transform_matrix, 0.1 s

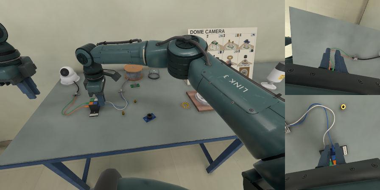R 520 62 47, 0 1 -100, -99 12 0, 14. L 530 291 129, -1 1 -100, 99 -11 -1, 14. Base. Head -14 40. Camera 112 -20 400, 74 -19 -64, -24 -97 0
right matrix: -0.117 -0.993 0.001 0.520 -0.993 0.117 0.008 0.062 -0.008 0.000 -1.000 0.047; gripper: 0.014
left matrix: 0.112 0.994 -0.009 0.530 0.994 -0.112 0.006 0.291 0.005 -0.010 -1.000 0.129; gripper: 0.014
base: 0.000 0.000 0.000
head: -0.244 0.698

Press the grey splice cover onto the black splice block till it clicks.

right matrix: -0.116 -0.993 -0.004 0.517 -0.993 0.116 0.003 0.042 -0.002 0.004 -1.000 0.076
left matrix: 0.111 0.994 -0.009 0.530 0.994 -0.111 0.007 0.291 0.006 -0.010 -1.000 0.129
head: -0.241 0.696
